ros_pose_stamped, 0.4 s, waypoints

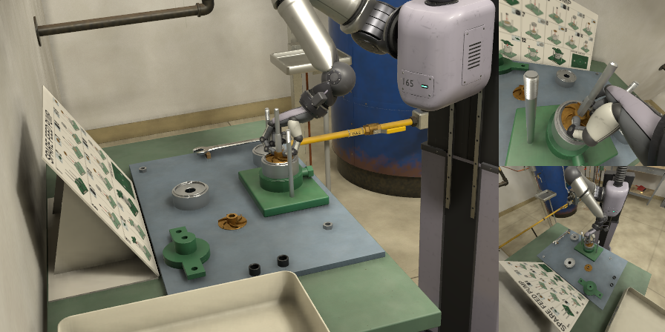R 425 -115 98, 42 15 -89, 42 -91 4, 9, tips 15 24 91, 15 52 92, 5 38 52, -8 36 47. Base. Camera 1228 890 658, -53 -74 -41, -79 61 -8
pose: {position: {x: 0.4248, y: -0.1146, z: 0.0975}, orientation: {x: -0.950, y: -0.212, z: -0.228, w: 0.028}}
gripper: {position: 0.0088}
thumb: {thumb_x: 0.0154, thumb_y: 0.0237, thumb_z: 0.0909}
index: {index_x: 0.0151, index_y: 0.0519, index_z: 0.0917}
middle: {middle_x: 0.0055, middle_y: 0.0382, middle_z: 0.0524}
ring: {ring_x: -0.0084, ring_y: 0.0358, ring_z: 0.0469}
base: {forward: 0.0000, left: 0.0000, turn_left: 0.000}

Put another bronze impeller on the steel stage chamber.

pose: {position: {x: 0.4246, y: -0.1149, z: 0.1223}, orientation: {x: -0.949, y: -0.216, z: -0.227, w: 0.029}}
gripper: {position: 0.0166}
thumb: {thumb_x: 0.0145, thumb_y: 0.0175, thumb_z: 0.0911}
index: {index_x: 0.0157, index_y: 0.0572, index_z: 0.0920}
middle: {middle_x: 0.0055, middle_y: 0.0382, middle_z: 0.0523}
ring: {ring_x: -0.0084, ring_y: 0.0358, ring_z: 0.0468}
base: {forward: -0.0003, left: -0.0001, turn_left: 0.000}
